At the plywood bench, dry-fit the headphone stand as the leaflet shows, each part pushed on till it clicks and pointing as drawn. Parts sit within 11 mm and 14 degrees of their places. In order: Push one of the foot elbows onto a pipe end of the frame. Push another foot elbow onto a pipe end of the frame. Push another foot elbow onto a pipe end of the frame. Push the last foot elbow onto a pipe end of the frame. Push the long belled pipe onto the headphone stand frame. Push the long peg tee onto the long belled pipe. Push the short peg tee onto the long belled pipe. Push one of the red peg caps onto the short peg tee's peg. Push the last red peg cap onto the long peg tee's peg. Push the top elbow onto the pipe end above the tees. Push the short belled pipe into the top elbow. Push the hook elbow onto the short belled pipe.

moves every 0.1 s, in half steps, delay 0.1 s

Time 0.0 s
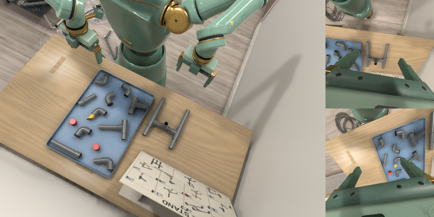C568 R450672370499600500585500447110e399622420 L550672353500600500585500447110e597609407

hold
R500494502 L500494502e506502499
R501482504e506478509 L501482504e506488501
R503466503498500500500e511460514 L503468503498500500500e499462506
R503452503e516450517 L503456503e494442510
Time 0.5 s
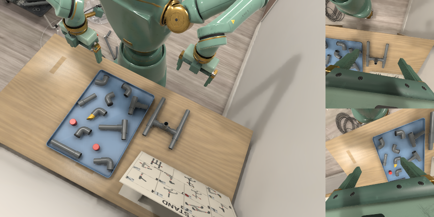C568 R450669370499600500585500447110e399620421 L550670353500600500585501447110e597609407

R501444504e518446517 L501446504e490436510
R500448502e518450517 L500446502e491440508
R500456500e515454513 L500454500e497446505
R500460500e513458512 L500460500e500450500
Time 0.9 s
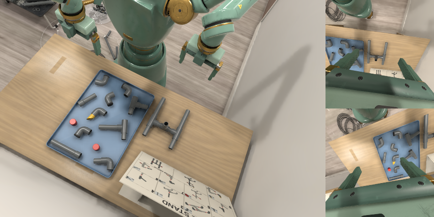C568 R450657371499600499585500447110e404607426 L550658354500600500585500447110e595593409

R500460500e513458512 L500460500e500452500
R500460502e512460510 L500460502e500454500
R500460502e512460510 L500460502e500454500
R500460500e512460510 L500460500e502454498
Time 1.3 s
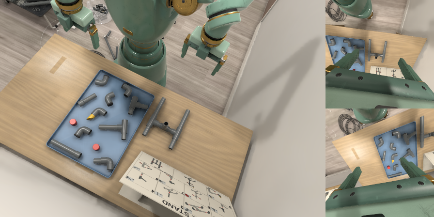C568 R450648371499600499585500447110e406598428 L550649354500600500585500448110e595583409

R500460498e514458509 L498458498e499454496
R500462498e512460508 L498460498e499454494
R498472498e510466506 L500472500e502458491
R498486498500500500500e505478503 L500486498502500500500e502472491
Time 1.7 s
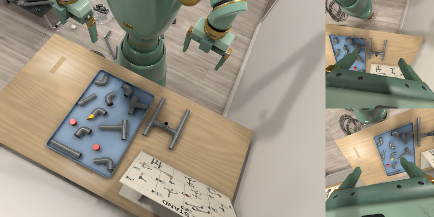C568 R450641370499600499585500447110e408591429 L550642353500600500585500448110e595575408

Le499490494
hold
hold
R500496502500500500500
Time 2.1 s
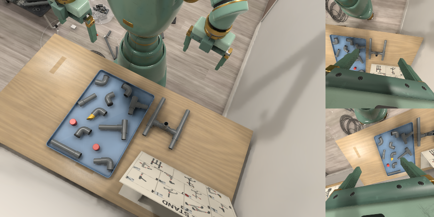C568 R450641370499600500585500447110e409589429 L550641353500600501585501448110e595572407

hold
B501501504
B503504515
B506507529
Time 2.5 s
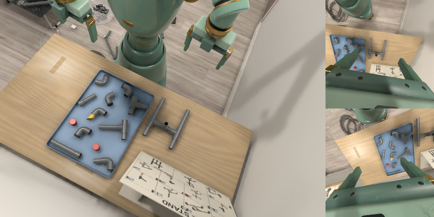C568 R452640368500600499586500449110e410589427 L552641353500600501586500449110e596572408

B508511542
L502500500 B511515555
B513517565
B513518570
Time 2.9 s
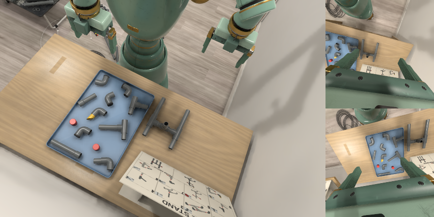C568 R471640354500600500593500462110e421589406 L572641355500600501593500463110e608572416

B514520574
B514520573
R500498502 B514519571
B512517563
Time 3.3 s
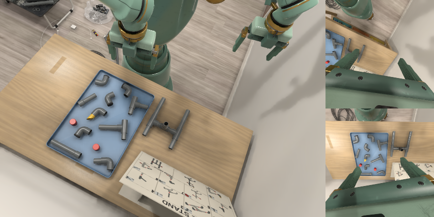C568 R498640342500600500598500481110e436589386 L597641362500600501598501481110e619572427

B510514554
B508511543
B506508529
B503504513
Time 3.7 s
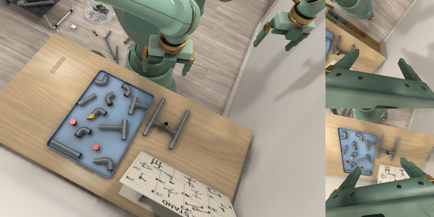C568 R522640336499600499600501496110e456588368 L616641371499600501600501497110e628572441

hold
hold
hold
hold
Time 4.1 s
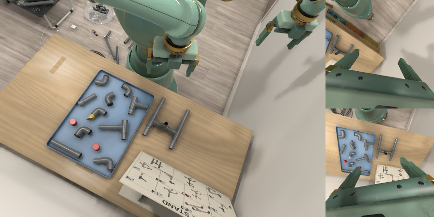C568 R522640336500600499600500497110e457588367 L617641372500600501600500497110e629572441

R496510501500504500460 L510512500494506501460e526526509
R486520501502508500460 L518526498488514501460e553558519
R477528505504512499460 L536550486477530499460e571588524
R469532507506514501473 L549572471470544494480e573608525
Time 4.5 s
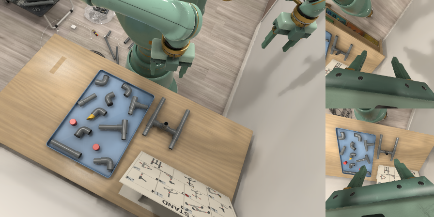C568 R519644337500600501600500491068e454591366 L621647370499600491599500486058e638583445

R465536510508516500500 L544586458465554489500
R462540512509518502500 L527592445462560484500e549598508
R460542513509518502500 L504594432461562482500
R462542512507518503500 L485592423463560481500
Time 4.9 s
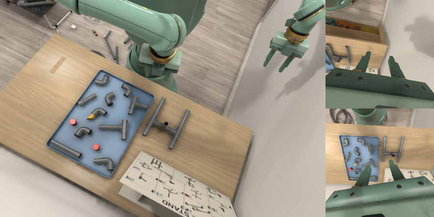C568 R513652338500600506598502480050e448594365 L627664361499595469587486452050e648600447

R464542512507518505500 L467586415464554485500
R468540511507514505500 L450576411463546490500
R468538511507512505500 L437564409461536492500
R470536511507512505500 L429554409460528496500
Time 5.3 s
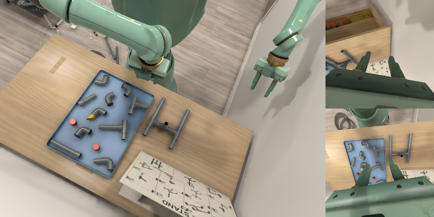C568 R504662341498599511595506468050e440599364 L617683339490582444560460430050e655620432

R472534510507512505500 L426540414462520502500
R472532510505512505500 L423530418460516506500
R473530510505510505500 L424516424461510510500
R473530508505510505500 L426506430460508513500
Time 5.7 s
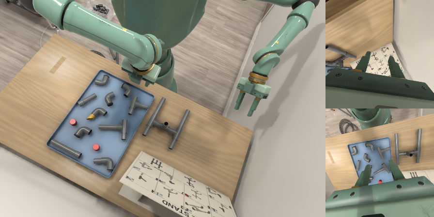C568 R499668343496599515592510461050e436602363 L603690323480566428553445435050e655632421

R473530508505510503500 L431492435461506517500
R473532510505510503500 L432482441461508519500
R472534510505512503500 L427468448459512519500
R469536509504512501500 L422454453455518518500
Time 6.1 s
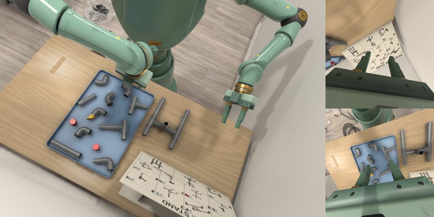C568 R492676345495598520587514454050e431607363 L585686308467536413557434451050e650650409

R463540510504514499500 L416438469454534512500
R462542512502516498500 L414432490456550503500
R466538513501516496500 L422438517461560492500
R472534512501516494500 L435454539470564482500
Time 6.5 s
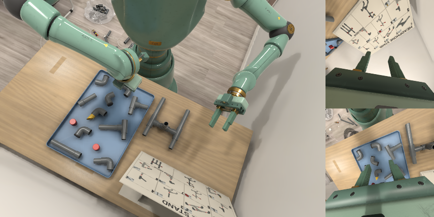C568 R486684347498598522583514446050e425612365 L569675305443510419548424456050e646659406

R473530510500516492500 L449472558478568474500e510466488
R477528507500514492500 L464490571485568468500e512458489
R479528507500514490500 L479508582492566463500e510458492
R479526509498516490500 L488520588498566462500
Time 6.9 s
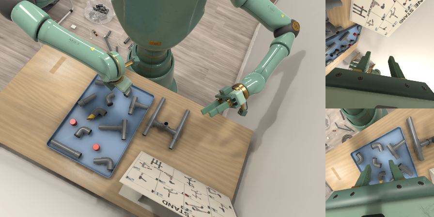C568 R480691348506597522577510437050e416617368 L559670318413515453509411455050e647654403

R479526509498516490500 L491536592502566461500
R479528507498516490500 L490546588506566460500
R478528505498516492500 L482558576509564457500
R478528505498516492500 L470566562509560455500
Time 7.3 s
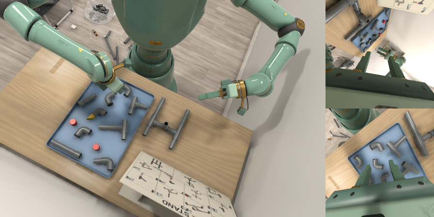C568 R476697350516597519569503428050e408623373 L556678336409541496463415461050e647649400

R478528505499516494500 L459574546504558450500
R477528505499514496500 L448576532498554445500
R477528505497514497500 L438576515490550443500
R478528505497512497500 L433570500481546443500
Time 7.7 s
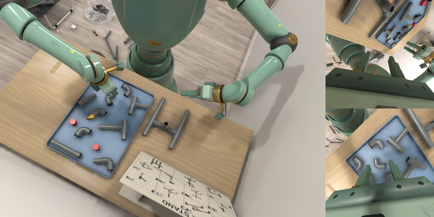C568 R471703351522596516561500421050e402628378 L546694345436571529424437485050e636650382

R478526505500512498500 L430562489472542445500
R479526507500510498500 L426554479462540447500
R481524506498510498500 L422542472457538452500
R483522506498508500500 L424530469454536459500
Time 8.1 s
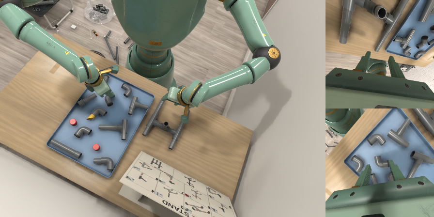C568 R467709352525596514554498416050e398631382 L531707342478594524406472522050e612646362

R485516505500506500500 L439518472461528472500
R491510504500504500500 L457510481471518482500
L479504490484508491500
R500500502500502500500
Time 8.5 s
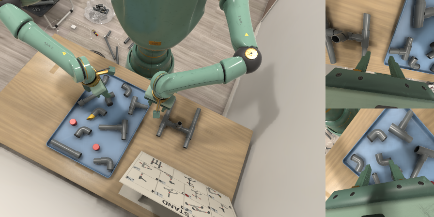C568 R464712353525596512550498414050e396633385 L520711336500600502410499543050e589640354

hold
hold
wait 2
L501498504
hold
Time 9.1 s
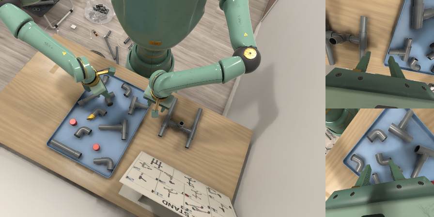C568 R464712353525596512550498413050e395633385 L519711336500600501410499543050e588639353

hold
hold
R496510501503500495500 L516504501
R492522500509498486500 L539508500500498500500
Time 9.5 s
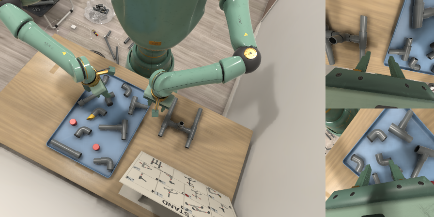C568 R464713353526596512550498413050e395633385 L520711337500600501410499543050e588639353

R491524498515498476500 L567514498500494498500
R495516497516500472500 L581516495500492498500
R499506496513500477500 L569512495500492500500
R501498496509500486500 L545506499
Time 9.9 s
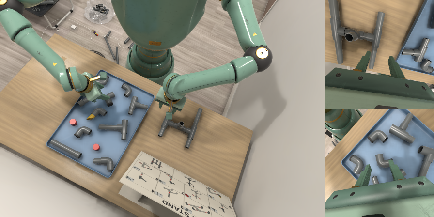C568 R463717352541588522550499414050e394638387 L534714336500600500408500539050e599640356

R502494498505500493500 L520502500500498498500
R502496500 L506500501
hold
R500500502
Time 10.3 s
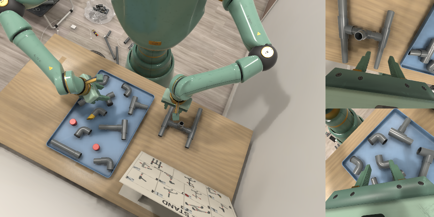C568 R463716352545586525550499414050e394639387 L538715335501600500407501537050e604640357

hold
hold
hold
R500500502
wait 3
R503508503500498500500 L500510500500500500487
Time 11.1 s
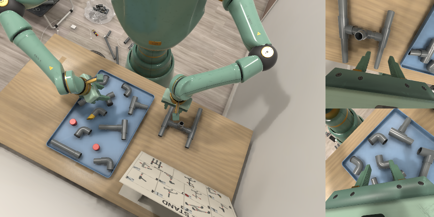C568 R463717352545586525550499414050e394639387 L538715335501600500407501537050e603640357

R508518509 L500522502
R517534513 L500540502
R524544517 L500552502
R524546515 L500554502
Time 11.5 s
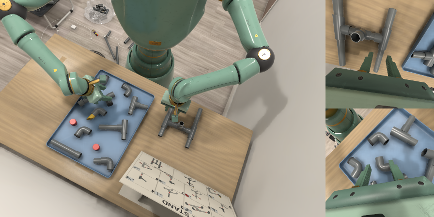C568 R466723354545586526551499414050e396643386 L538722335501600501407501537037e602645358

R521538512 L500546502
R512524508 L500530502
R505512505 L500516500
R503504503
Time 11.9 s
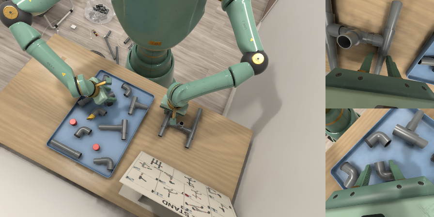C568 R469729356545586526551499414050e398646384 L538730336501600501407501537037e601649358

hold
hold
R500498500500498500460 L500498502500500500463
R500498500500500500460
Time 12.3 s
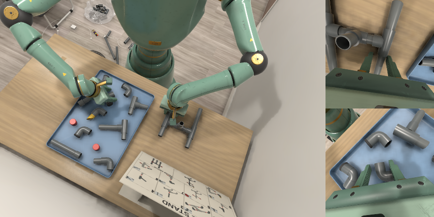C568 R469730356545586526552499414045e398647384 L538730335501600500407501537035e601649358

R500498500500500500460
R500498502500500500490
R500498500500500500490
R500500500498500500490
hold
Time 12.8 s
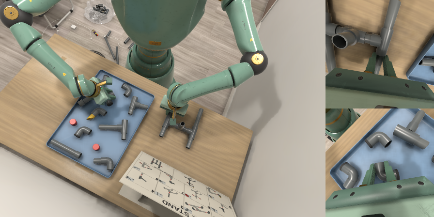C568 R469729356545586526551499414026e398647384 L538730336501600501407501537020e601649358

R500498502500500500500
hold
hold
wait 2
R500488500 L500492500
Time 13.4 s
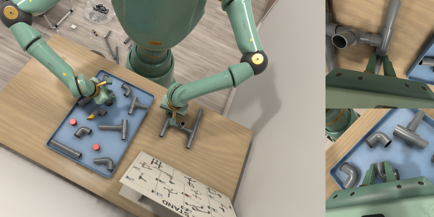C568 R469729356545586525552499414026e398647384 L538730336501600501407501537020e601649358

R500472500 L500480500
R500448500e490468502 L500464500498498500500
R500434502502500500500 L498454498498496502500
R504434499508508500500 L489452488498486509500
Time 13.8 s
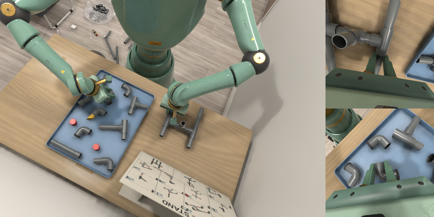C568 R469724356545586525551498414026e397643385 L538726335500600500407500537020e602647358

R511446494518518500500 L480458476497474515500
R519460486530532498500 L474466463496462521500
R526470478542544497500 L468472456495454526500
R531474473549552498500 L465474450494450528500
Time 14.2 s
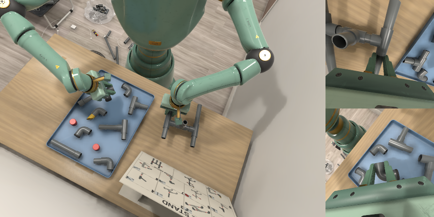C568 R471712354549582529540509409026e396639384 L534717331490600498402491520020e604646359

R532476469549554498500 L465474450494450528500
R533480464548556496500 L467472450494450530500
R536482459550556495500 L467472450494450530500
R539484455551556497500 L467472450494448528500
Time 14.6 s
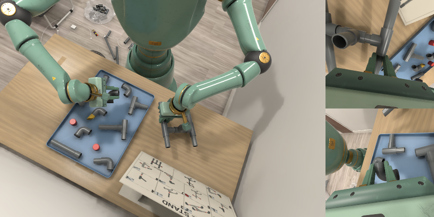C568 R479707346566567535498547412026e402644379 L525711319470594486408467480020e605652361

R541486452549556498500 L467472450494450528500e493518504
R540490450549554498500 L469472451494452528500
R542492446549554498500e525516482 L471474451493452526500
R543498446540546497500e529514482 L477478460494462522500
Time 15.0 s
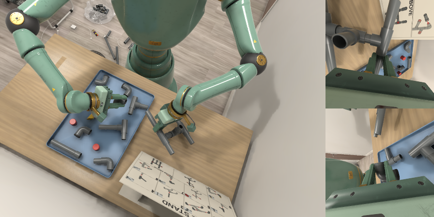C568 R487704337578555529472573438026e406647377 L519706309460587472426451453020e604655361

R542500448528536498500 L484484475495474515500
R538500459516522499500 L491490488497486507500
R530502469
R520502479500502500500
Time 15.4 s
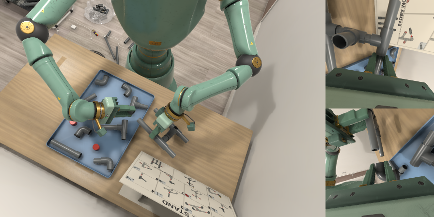C568 R495704326586548520460585466026e413650372 L515703303457581461444442441020e601658362

R510500492
hold
hold
hold
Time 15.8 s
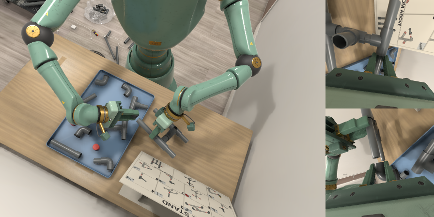C568 R498704323586547519460585467026e416651370 L515703303457581461444442441020e601658361

hold
R499504488493496504500
R497508478487494507500
R502506481489496506500
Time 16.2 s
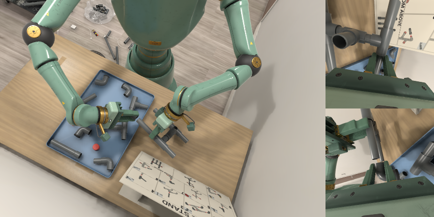C568 R498705321584550519459583462026e418651369 L515703303457581461444442441020e601658361

R506502490
R509500494
R509498492
R510498490
